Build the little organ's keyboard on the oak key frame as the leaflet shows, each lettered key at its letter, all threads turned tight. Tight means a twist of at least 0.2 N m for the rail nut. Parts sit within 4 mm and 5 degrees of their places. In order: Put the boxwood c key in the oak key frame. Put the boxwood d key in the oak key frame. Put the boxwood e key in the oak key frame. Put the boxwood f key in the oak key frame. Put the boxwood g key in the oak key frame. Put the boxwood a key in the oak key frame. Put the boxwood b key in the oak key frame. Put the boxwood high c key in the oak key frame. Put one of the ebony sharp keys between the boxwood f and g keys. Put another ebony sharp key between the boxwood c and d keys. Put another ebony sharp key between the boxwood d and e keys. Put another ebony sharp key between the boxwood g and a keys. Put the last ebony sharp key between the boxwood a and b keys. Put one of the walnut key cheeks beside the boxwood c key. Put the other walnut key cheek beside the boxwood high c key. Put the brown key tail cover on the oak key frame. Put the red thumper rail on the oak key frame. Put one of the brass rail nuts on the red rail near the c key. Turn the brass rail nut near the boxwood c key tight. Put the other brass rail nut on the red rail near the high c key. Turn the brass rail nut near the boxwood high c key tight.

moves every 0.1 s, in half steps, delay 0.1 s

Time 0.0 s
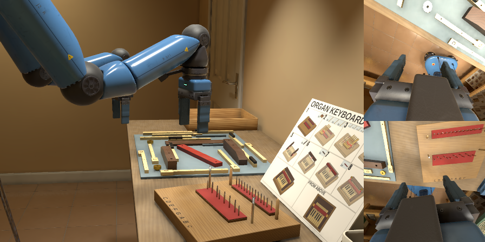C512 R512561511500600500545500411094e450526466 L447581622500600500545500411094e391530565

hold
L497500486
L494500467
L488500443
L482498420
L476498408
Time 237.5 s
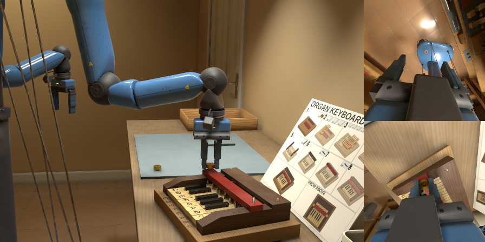C512 R524588510500600500600500491023e449538535 L383580656500600500582500443094e338539592

R500502500500616500500
R500502500500614500500
R498502499500616500500
R498502499501616498500
R498502499501614498500
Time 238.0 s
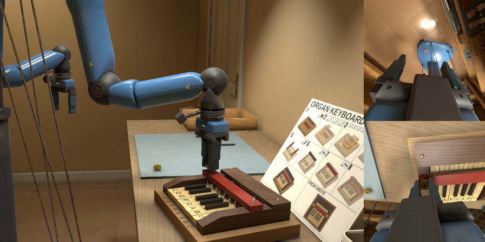C512 R524588510500600500536500407023e449538535 L383580656500600500582500443094e338539592

R500502500500614500500
R500502500500614500500
R500502500500614500500
R498502499500616500500
R498502499500616500500
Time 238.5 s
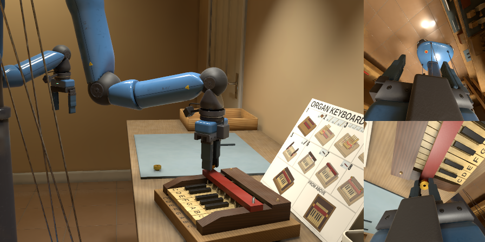C512 R524588510500600500433500426023e449538535 L383580656500600500582500443094e338539592

R498502499500614500500
R500502500501614498500
R500502500501616498500
R500502500500616500500
R500502500500614500500
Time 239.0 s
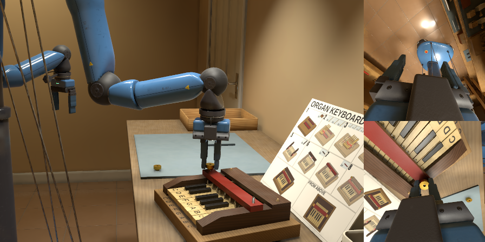C512 R524588510500600500404500527023e449538535 L383580656500600500582500443094e338539592

R498502499501614498500
R498502499500614500500
R498502499500616500500
R500502500500608500500
R500502500500566500500
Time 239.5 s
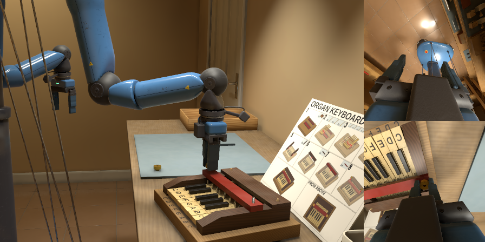C512 R524588510500600500481500598023e449538535 L383580656500600500582500443094e338539592

hold
hold
hold
R498504499500500500511
hold
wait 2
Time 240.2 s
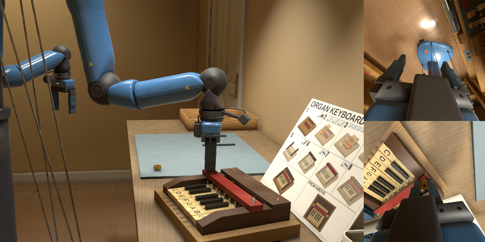C512 R524588510500600500511500599023e449538535 L383580656500600500582500443094e338539592

R500502500
hold
R500498500500474500500
R500496500500430500500
R500496500500400500500
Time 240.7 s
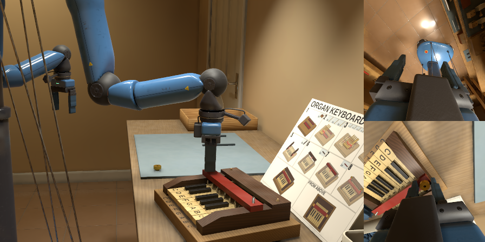C512 R524588509500600500503500600034e449538535 L383580656500600500582500443094e338539592

R501498498500390500500
R501500498500390500500
R500500500500390500500
R499500502500390500500
R499500502500392500500
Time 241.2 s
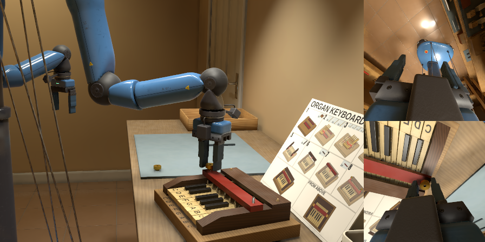C512 R524588509500600500416500554034e449538535 L383580656500600500582500443094e338539592

R500500500500392500500
R500500500500390500500
R500500500500390500500
R500500500500390500500
R500500500500392500500
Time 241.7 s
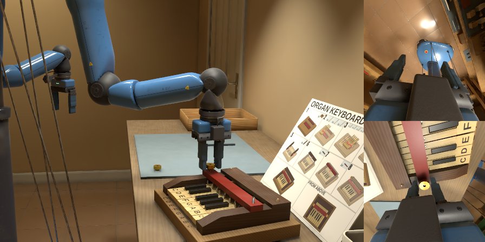C512 R524588510500600500411500454034e449538535 L383580656500600500582500443094e338539592

R500498500500392500500
R500498500500390500500
R500500500500390500500
R498500499500390500500
R498500499500390500500
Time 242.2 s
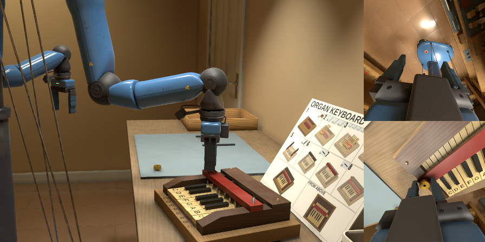C512 R524588510500600500507500400034e449538535 L383580656500600500582500443094e338539592

R500500500500390500500
R500500500500392500500
R500498500498392499500
R500500500498390499500
R500500500500390500500
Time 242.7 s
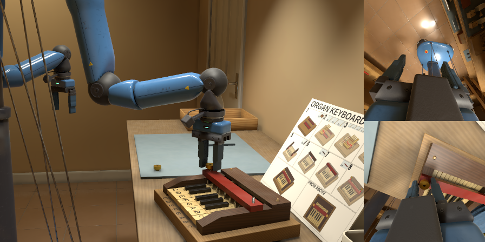C512 R524588509500600500585500448034e449538535 L383580656500600500582500443094e338539592

R500500500500390500500
R500500500500390500500
R500500500500392500500
R500498500500416500466
R500498500500460500500
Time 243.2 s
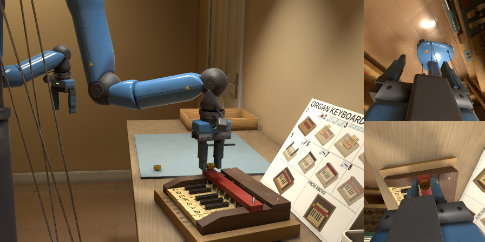C512 R524588509500600500587500548034e449538535 L383580656500600500582500443094e338539592

hold
hold
hold
hold
R498500499500526500500
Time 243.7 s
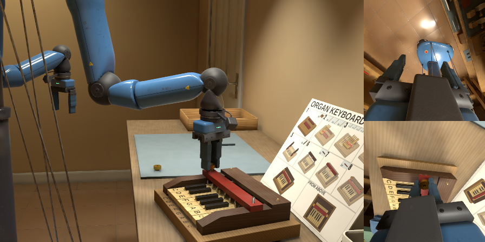C512 R524588509500600500578500563023e449538535 L383580656500600500582500443094e338539592

R500500500500570500500
R500500500500598500500
R500500500500608500500
R500500500500610500500
R500500500500608500500
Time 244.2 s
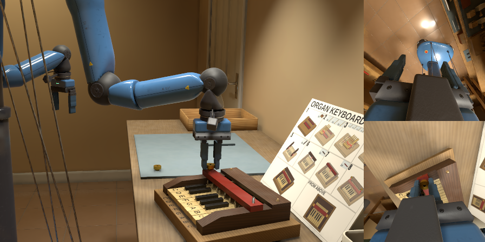C512 R524588509500600500600500501023e449538535 L383580656500600500582500443094e338539592

R500500500500608500500
R498500499500610500500
R500500500500610500500
R500500500500610500500
R500500500500608500500
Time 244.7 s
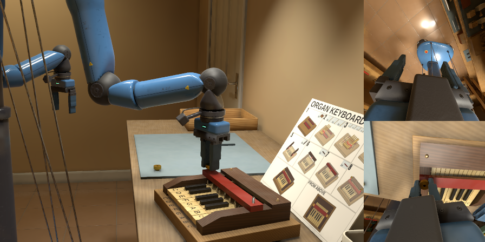C512 R524588509500600500550500414023e449538535 L383580656500600500582500443094e338539592

R500500500500608500500
R500500500500610500500
R500500500500610500500
R500500500500608500500
R498500499500608500500
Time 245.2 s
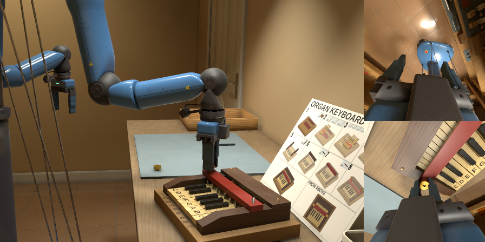C512 R524588510500600500450500413023e449538535 L383580656500600500582500443094e338539592

R498500499500610500500
R500500500500610500500
R500502500500608500500
R500502500500608500500
R498502499500610500500
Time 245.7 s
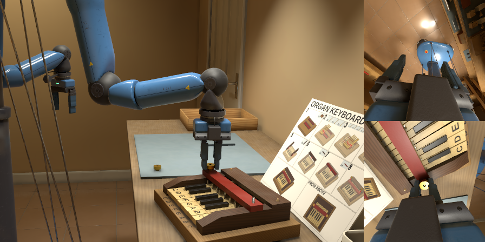C512 R524588510500600500400500500023e449538535 L383580656500600500582500443094e338539592

R498502499500610500500
R498502499500610500500
R500502500500608500500
R500502500500608500500
R498502499500610500500
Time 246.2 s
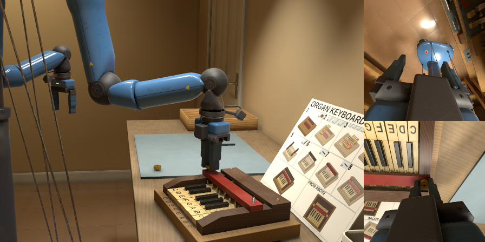C512 R524588510500600500451500587023e449538535 L383580656500600500582500443094e338539592

R498502499500584500500
R498502499500540500500
hold
hold
R498502499500498500511
